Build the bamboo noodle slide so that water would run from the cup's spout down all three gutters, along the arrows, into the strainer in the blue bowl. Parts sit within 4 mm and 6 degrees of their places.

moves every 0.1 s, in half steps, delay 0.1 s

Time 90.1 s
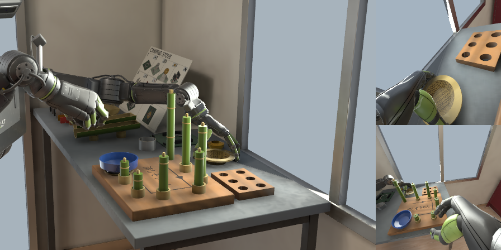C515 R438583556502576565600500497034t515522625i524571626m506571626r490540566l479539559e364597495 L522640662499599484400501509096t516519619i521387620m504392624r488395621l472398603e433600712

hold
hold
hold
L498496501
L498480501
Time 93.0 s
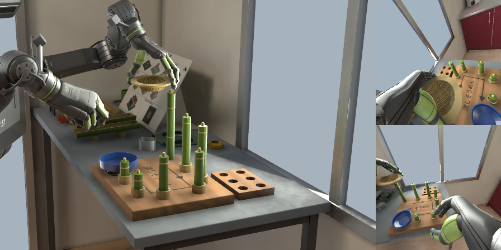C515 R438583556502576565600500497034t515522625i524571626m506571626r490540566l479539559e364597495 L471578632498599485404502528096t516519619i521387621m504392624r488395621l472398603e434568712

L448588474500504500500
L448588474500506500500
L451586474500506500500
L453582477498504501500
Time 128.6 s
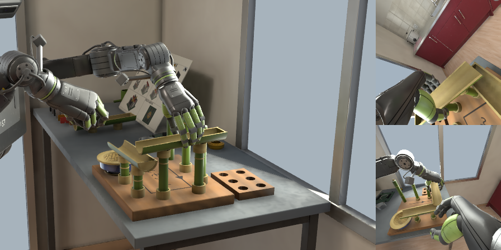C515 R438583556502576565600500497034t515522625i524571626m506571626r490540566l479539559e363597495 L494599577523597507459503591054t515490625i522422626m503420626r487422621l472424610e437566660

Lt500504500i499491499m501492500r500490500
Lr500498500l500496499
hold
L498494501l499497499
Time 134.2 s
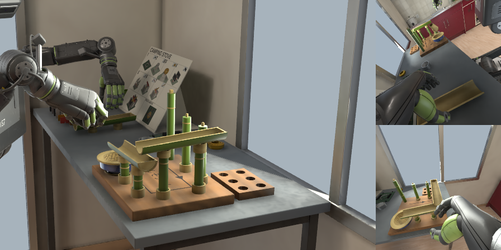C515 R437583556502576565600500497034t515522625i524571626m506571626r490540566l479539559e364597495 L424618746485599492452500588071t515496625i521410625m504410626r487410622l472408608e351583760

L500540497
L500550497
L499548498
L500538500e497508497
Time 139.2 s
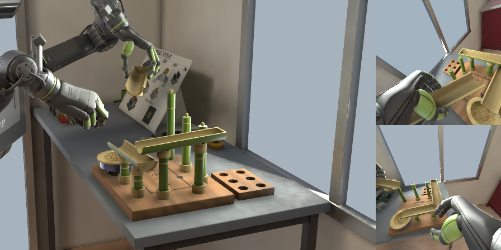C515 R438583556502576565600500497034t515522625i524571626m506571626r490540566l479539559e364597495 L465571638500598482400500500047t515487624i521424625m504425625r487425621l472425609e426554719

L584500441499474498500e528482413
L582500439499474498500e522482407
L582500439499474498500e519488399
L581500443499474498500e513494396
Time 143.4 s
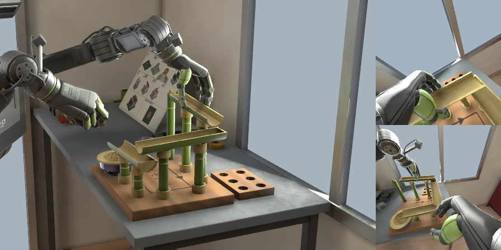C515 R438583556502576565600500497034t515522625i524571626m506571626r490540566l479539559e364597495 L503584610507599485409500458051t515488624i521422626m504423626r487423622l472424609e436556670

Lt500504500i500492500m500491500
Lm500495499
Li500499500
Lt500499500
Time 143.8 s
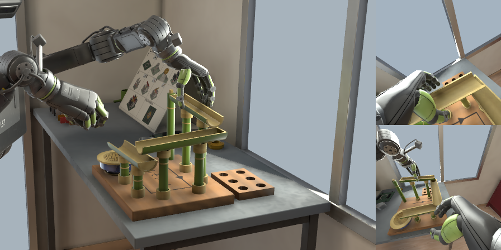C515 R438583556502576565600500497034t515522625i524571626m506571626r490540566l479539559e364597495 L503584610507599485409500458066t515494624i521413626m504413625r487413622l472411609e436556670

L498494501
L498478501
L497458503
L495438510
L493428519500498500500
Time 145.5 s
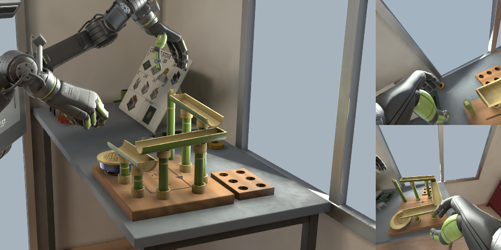C515 R438583556502576565600500497034t515522625i524571626m506571626r490540566l479539559e364597495 L484568664509599485413501451065t515493624i521413626m504413625r487413622l472411609e424551720

L464496600500496500500e448516571
L466500601498496501500
L466506601498496501500
L466514598501496502500
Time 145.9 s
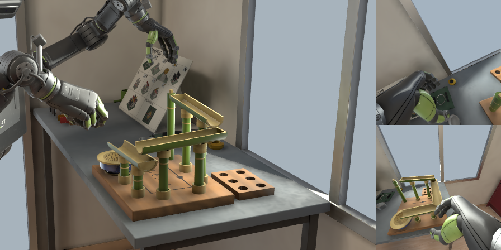C515 R438583556502576565600500497034t515522625i524571626m506571626r490540566l479539559e364597495 L477567686509599486415500448065t515493624i521413626m504413625r487413622l472411609e413556736

L467522597501496502500
L468528594500496500500
L468532591500496500500
L468536591500496500500
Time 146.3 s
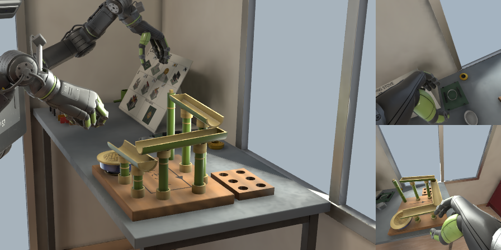C515 R438583556502576565600500497034t515522625i524571626m506571626r490540566l479539559e364597495 L470572708510599486416500445065t515493624i521413626m504413625r487413622l472411609e400564749

L469538590501496502500
L469538590501496502500
L469538590500496500500
L469538590500496500500
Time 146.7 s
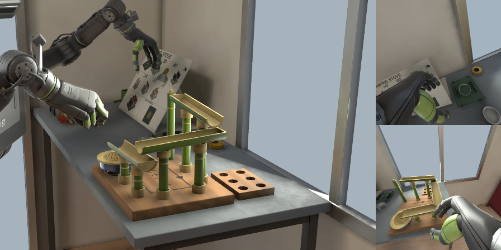C515 R438583556502576565600500497034t515522625i524571626m506571626r490540566l479539559e364597495 L463581728509599487418500443065t515493624i521413626m504413625r487413622l472411609e385574757

L468538588500496500500
L469538590500496500500
L469538590500496500500
L471538589500496500500
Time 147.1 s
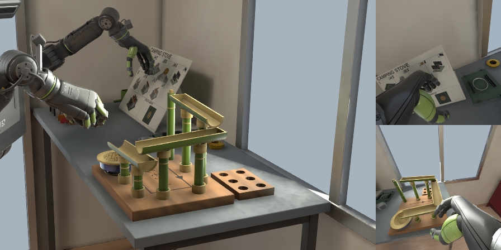C515 R437583556502576565600500497034t515522625i524571626m506571626r490540566l479539559e364597495 L456589748510599487420500440065t515493624i521413626m504413625r487413622l472411609e369581761

L470538587500496500500e451526498
L471536583500496500500e461528497
L475532575e466518498
L480528565501498502500e472508498
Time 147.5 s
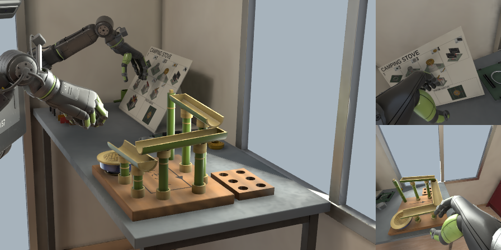C515 R437583556502576565600500497034t515522625i524571626m506571626r490540566l479539559e364597495 L449598768510599487421500438065t515493624i521413626m504413625r487413622l472411609e358587761

L485522550e482510497
L488514535502498499500e487510498
L494506518502498499500e492500499
Le500500500
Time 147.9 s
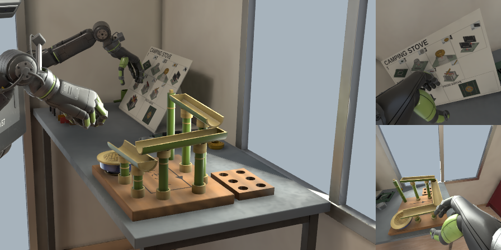C515 R437583556502576565600500497034t515522625i524571626m506571626r490540566l479539559e363597495 L445603779510599487422500437065t515493624i521413626m504413625r487413622l472411609e353589760

hold
hold
B499501500
B495508500
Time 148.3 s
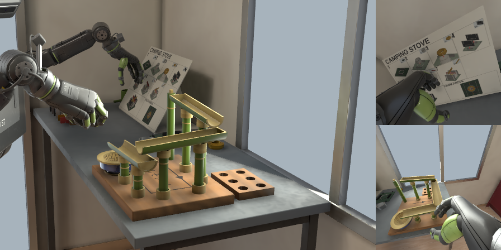C515 R437583556502576565600500497034t515522625i524571626m506571626r490540566l479539559e363597495 L445604780510599488423500437065t515493624i521413626m504413625r487413622l472411609e353589760

L500498500 B488521499
B481534499
B476541499
B475542499
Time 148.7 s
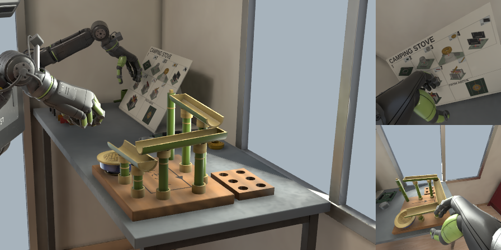C515 R434584563502576565600501497034t515522625i524571626m506571626r490540566l479539559e359597503 L442603787510599488422500437065t515493624i521413626m504413625r487413622l472411609e349589769

B480535498
B487522499
hold
hold
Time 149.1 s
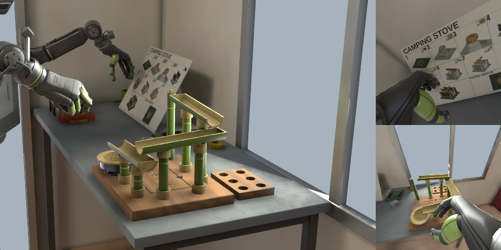C515 R425582582503577564600500496034t515522625i524571626m506571626r490540566l479539559e351597519 L433604806511599487422500437065t515493624i521413626m504413625r487413622l472411609e342589785

hold
hold
hold
hold
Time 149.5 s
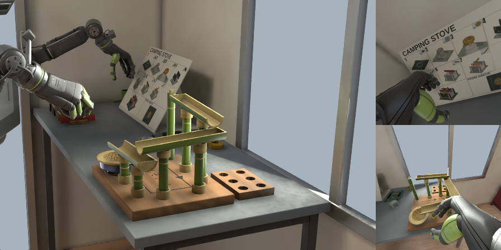C515 R426583579502576565600500496034t515522625i524571626m506571626r490540566l479539559e351597519 L434603803510599488422500437065t515493624i521413626m504413625r487413622l472411609e342589784

hold
hold
L488478508t500502500i500498500m500498500r500498500l500498499
L474458525500498500500
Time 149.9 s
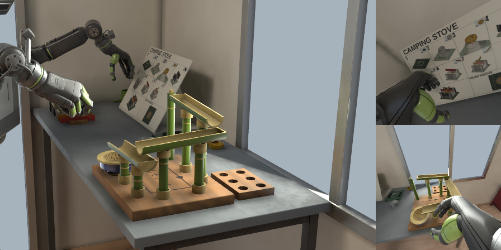C515 R425583580502576565600500496034t515522625i524571626m506571626r490540566l479539559e351597519 L434604804510599488422500437065t515493624i521413626m504413625r487413622l472411609e342589784

L470450547500496500500
L475450566500496500500
L490462583501496502500l500501501
L506476593501494502500
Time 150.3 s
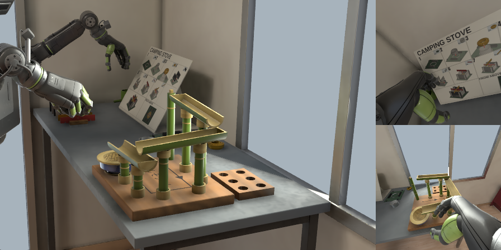C515 R425583580502576565600500496034t515522625i524571626m506571626r490540566l479539559e351597519 L428594814511599488424500435069t515495624i521412626m504411625r487411622l472409608e344588785

L518494598501494502500l500501500
L523508597503494500500l500499500
L521534585503494500500
L516556571l500499500
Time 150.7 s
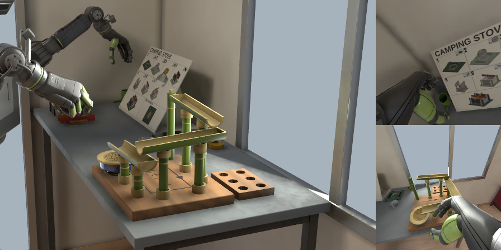C515 R426583580502576565600500496034t515522625i524571626m506571626r490540566l479539559e351597519 L430592835511599488426499432069t515495624i521411626m504411625r487411622l472410609e355582785

L511570546503496500500
L506574522
L501566507502496499500
L500552500
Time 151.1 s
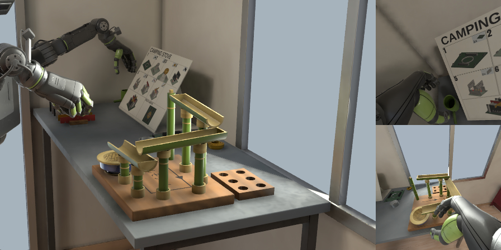C515 R426583580502576565600500496034t515522625i524571626m506571626r490540566l479539559e351597519 L432607846510599489428499431069t515495624i521411626m504411625r487411622l472409609e359581785

L500536497
L500522497
L502512499
hold
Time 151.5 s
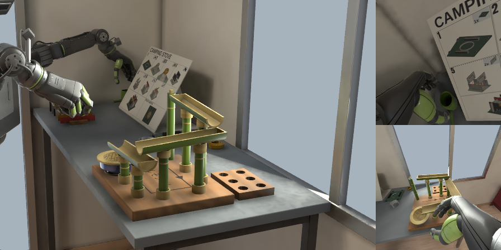C515 R426583580502576565600500496034t515522625i524571626m506571626r490540566l479539559e351597519 L432616846511599489429500430069t515495624i521411626m504411625r487411622l472409609e355583785

hold
L500498497
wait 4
L502498496
L503498495
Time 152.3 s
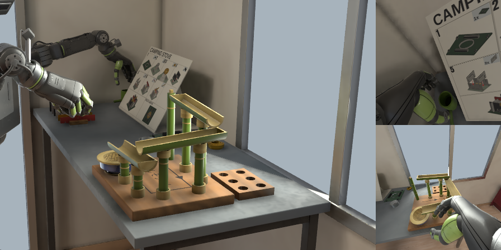C515 R426583580502576565600500496034t515522625i524571626m506571626r490540566l479539559e351597519 L432617846511599489429500430069t515495624i521411626m504411625r487411622l472409609e355583785

hold
hold
L505516496500498500500
L507536496
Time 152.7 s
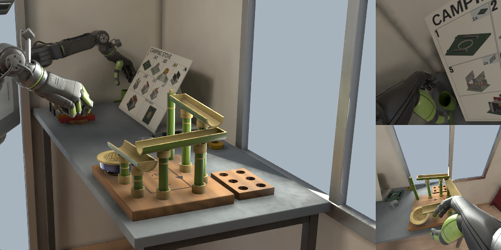C515 R426583580502576565600500496034t515522625i524571626m506571626r490540566l479539559e351597519 L433617846511599489429500430069t515495624i521411626m504411625r487411622l472409609e355583785

L506544498
L503542497
L500534497
L499524498
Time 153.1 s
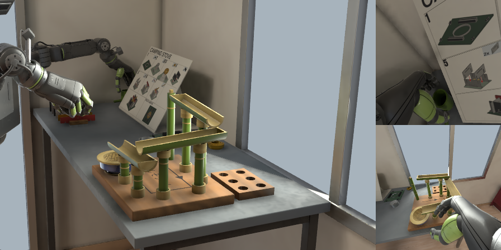C515 R426583580502576565600500496034t515522625i524571626m506571626r490540566l479539559e351597519 L434626846511599489429500429069t515495624i521411626m504411625r487411622l472409609e354583785

L500512500
hold
L500496497498500501500
L500496497
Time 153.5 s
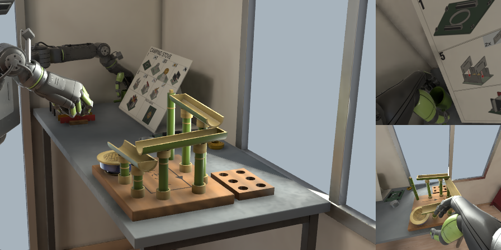C515 R426583580502576565600500496034t515522625i524571626m506571626r490540566l479539559e351597519 L434630846511599489429500429069t515495624i521411626m504411625r487411622l472409609e354583785

hold
Lt500494500i500505500m500506500r500506500l500505501
Lt500488500i500511500m500512500r500512500l500512500
Lt500488500i500511500m500512500r500512500l500511500
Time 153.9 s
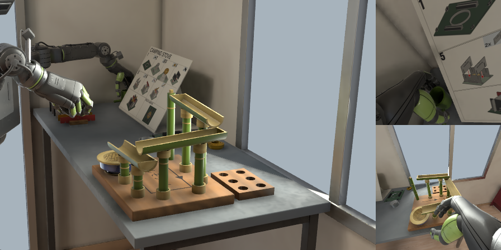C515 R426583580502576565600500496034t515522625i524571626m506571626r490540566l479539559e351597519 L434630846511599488430499429067t515494624i521412626m504412625r487412622l472411609e354583785

Lt500489500i500512500m500512500r500512500l500510499
Lt500492500i500505500m500505500r500505500
Lt500503500i500506500m500499500r500504500l500504500
Lt500498499i500501499m500500499r500503500l500503500
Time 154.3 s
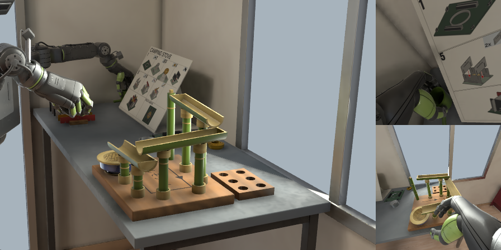C515 R426583580502576565600500496034t515522625i524571626m506571626r490540566l479539559e351597519 L434630846511599488430499429043t515483625i521425626m504425626r487427622l473424609e354583785

Lt501493499i500503499m500502499
Lt501487498i500503499m500503499
Lt501489499m500503500
Lt500489498i500507499m500505499r500502500l500502500
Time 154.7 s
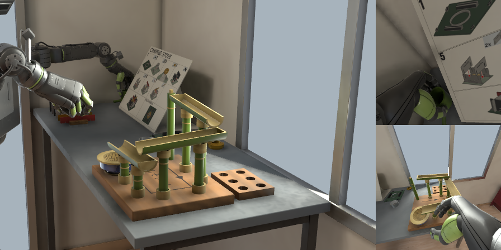C515 R426583580502576565600500496034t515522625i524571626m506571626r490540566l479539559e351597519 L434630846511599488430499429042t515482624i521425625m504424625r487430622l473427609e354583785

hold
Li499508499m500506499l500502500
L500494497
L499480498
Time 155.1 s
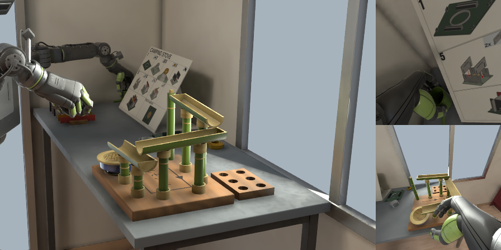C515 R426583580502576565600500496034t515522625i524571626m506571626r490540566l479539559e351597519 L434630846511599488430499429041t515482624i521426625m504425625r487431622l473429609e354583785

L497460500
L489444496501494502500e493506498
L479434491501486502500e482508500
L468430488500474500500e470508499
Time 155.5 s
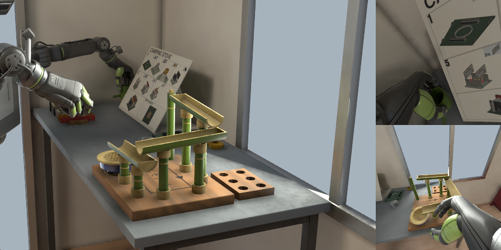C515 R426583580502576565600500496034t515522625i524571626m506571626r490540566l479539559e351597519 L433622845511599489431499428041t515482624i521426625m503425625r487432622l473429609e353584785

L460430484500466500500e466508498
L466446485500464500500
L477460488500464500500
L484470490501464502500
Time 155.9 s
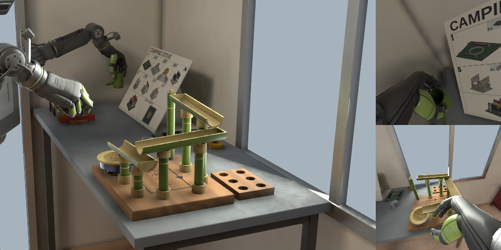C515 R425583580502576565600500496034t515522625i524571626m506571626r490540566l479539559e351597519 L425608843514599492449500414041t515482624i521426625m503425625r487432622l473429609e347585785

L488474492501464502500
L489478491500464500500
L491476489500464500500
L491474489501464502500
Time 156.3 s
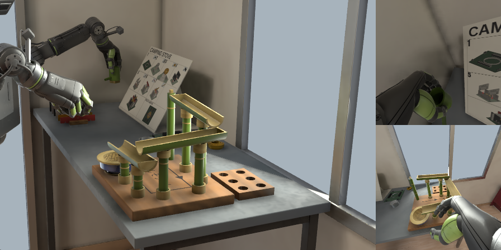C515 R425583580502576565600500496034t515522625i524571626m506571626r490540566l479539559e351597519 L422603842515599496475500403041t515482624i521426625m503425625r487432622l473429609e346585785

L491474489501464502500
L491476489500464500500
L491476492500466500500
L491478492498470501500
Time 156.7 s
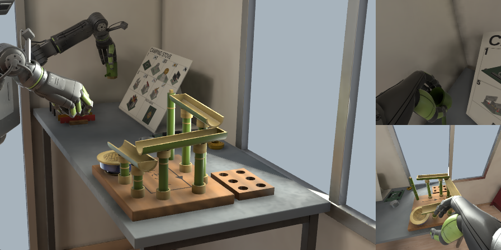C515 R426583580502576565600500496034t515522625i524571626m506571626r490540566l479539559e351597519 L419598840516599501503500400041t515482624i521426625m503425625r487432622l473429609e350583785

L493482492498474501500
L495486494501480502500
L496488495501486502500
L497492497500492500500
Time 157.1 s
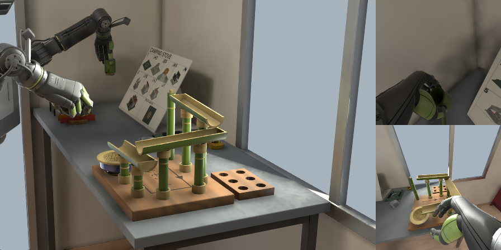C515 R426583580502576565600500496034t515522625i524571626m506571626r490540566l479539559e351597519 L417594839515599503523500403041t515482624i521426625m503425625r487432622l473429609e354582785

hold
hold
L500496497
R502492499e500492500 L502490496e503494500
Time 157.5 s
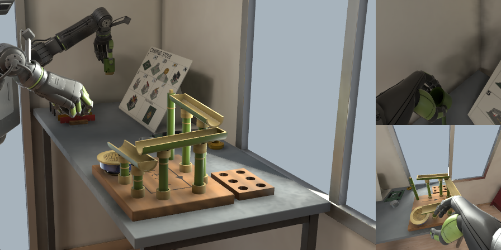C515 R426583580502576565600500496034t515522625i524571626m506571626r490540566l479539559e351597519 L417594839515599504526500404041t515482624i521426625m503425625r487432622l473429609e355582785

R502482499e500482500 L503478497e503482500
R500468497e500468500 L502466499e500468500
R500458497e503460500 L500456500e503462500
R500452497e506456500 L499450498e506460500
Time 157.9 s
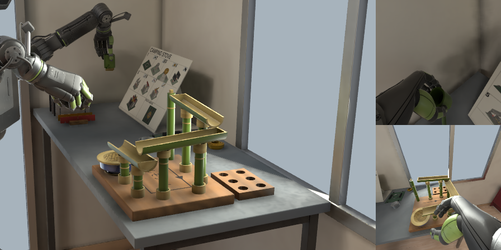C515 R425577580502576565600500496034t515522625i524571626m506571626r490540566l479539559e351593519 L417588839515599504526500403041t515482624i521426625m503425625r487432622l473429609e355578785

R502454499e504456499 L500452497e504460499
R502460499e503462500 L502460499e502462499
R500466497e500466500 L502464499e500464500
R499468498e498466501 L500464497e500466500
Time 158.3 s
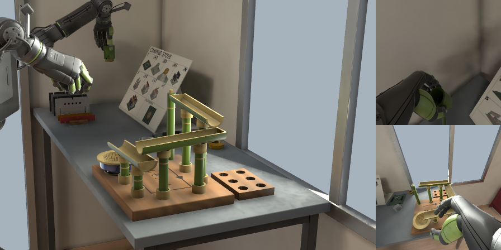C515 R426568580502576565600500496034t515522625i524571626m506571626r490540566l479539559e352584519 L417579839515599504526500404041t515482624i521426625m503425625r487432622l473429609e356569785

R499466498e498466501 L500464497e500466500
R502460499e500460500 L499458498e500460500
R502458499e500458500 L500456497e500458500
R500456497e500458500 L500456497e500458500
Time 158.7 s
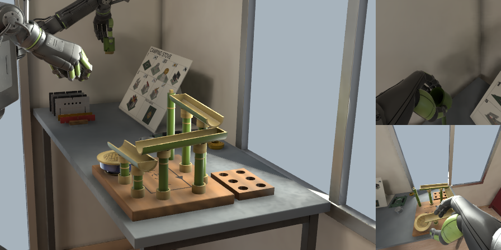C515 R426560580502576565600500496034t515522625i524571626m506571626r490540566l479539559e352576519 L417570839515599504526500404041t515482624i521426625m503425625r487432622l473429609e356561785

R500458497e500458500 L502456499e500456500
R500460497e500458500 L500456500e500458500
R499460498e500460500 L499458498e500460500
R499462498e500462500 L500462497e500462500
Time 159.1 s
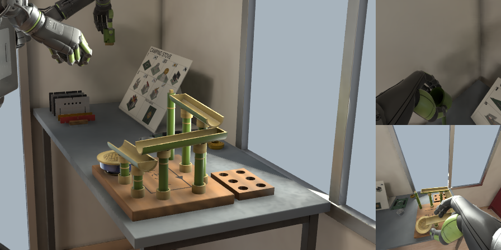C515 R426551580502576565600500496034t515522625i524571626m506571626r490540566l479539559e352566519 L417561839515599504526500403041t515482624i521426625m503425625r487432622l473429609e356552785

R500470497e496468501 L500468497e496464501
R500484497e493478501 L499480498e493472501
hold
hold
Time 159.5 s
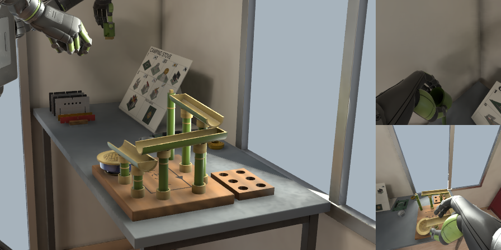C515 R426545580502576565600500496034t515522625i524571626m506571626r490540566l479539559e351559519 L417556839515599504526500403041t515482624i521426625m503425625r487432622l473429609e355544785

R499498498
hold
hold
L500496497 B500499500
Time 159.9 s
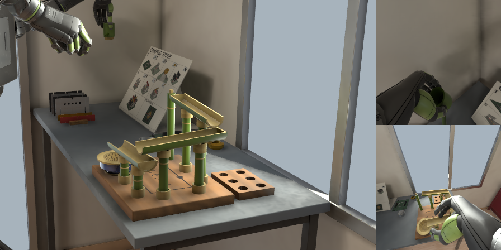C515 R426545580502576565600500496034t515522625i524571626m506571626r490540566l479539559e351559519 L417556839515599504526500403041t515482624i521426625m503425625r487432622l473429609e355544785

B502496500
B504491500
B507486500
B509481500
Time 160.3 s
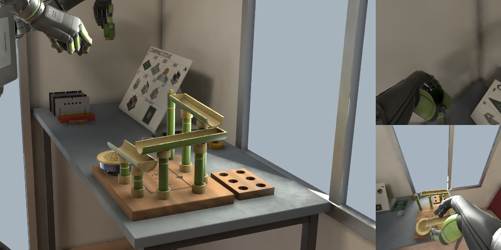C515 R426545578502576564600500496034t515522625i524571626m506571626r490540566l479539559e352559517 L418556837515599504526500403041t515482624i521426625m503425625r487432622l473429609e355544783

B511477500
Lt499489498i500506499m501506498 B513472500
B515468500
B517464500
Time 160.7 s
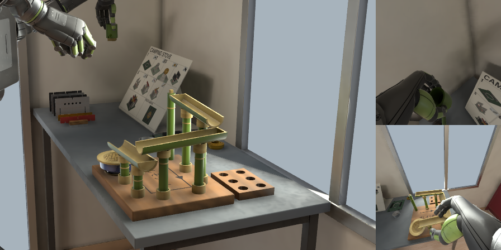C515 R431545566502576565600500496034t515522625i524571626m506571626r490540566l479539559e355560507 L422556825515599504526500403041t514482624i521426625m504425625r487432622l473429609e359544773

B519460499
B521456499
B522452500
B524449500
